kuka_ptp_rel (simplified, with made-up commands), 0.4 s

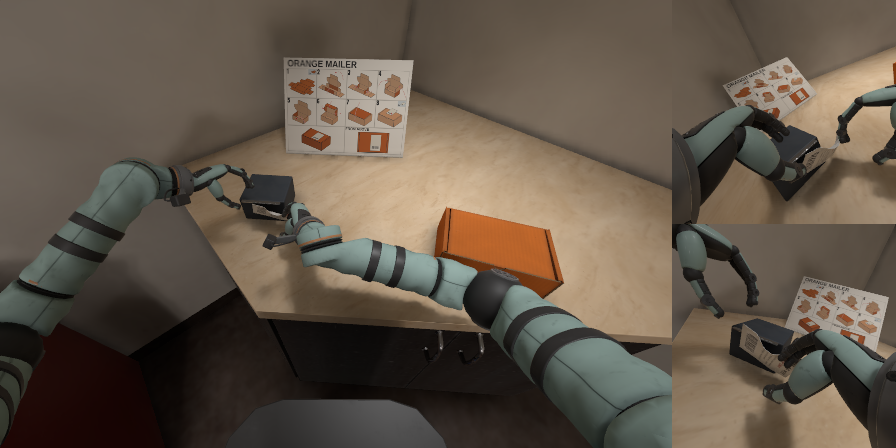R joints 55 15 -61 93 20 -73 120, 516 124 72, 29 54 -79, 95 -9 29, 38, tips 12 14 104, 18 66 106, 3 64 105. L joints 33 49 -15 96 95 -61 20, 554 217 133, 11 -51 -86, -88 36 -32, 44, tips 12 -11 105, 18 -68 105, 3 -68 106. Torso joints 316. Base. Head 0 45. Camera 104 2 534, 67 0 -74, 0 -100 0

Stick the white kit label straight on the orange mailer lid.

R: GRIP(37.1)
L: PTP_REL {A1 -2.08, A2 -0.78, A3 0.41, A4 2.46, A5 -4.89, A6 2.90, A7 2.88}
L: GRIP(33.2)
L: SET_thumb({thumb_x -0.1, thumb_y -7.6, thumb_z 0.0})
L: SET_index({index_x 0.0, index_y 5.0, index_z 0.0})
L: SET_middle({middle_x 0.0, middle_y 7.4, middle_z 0.0})
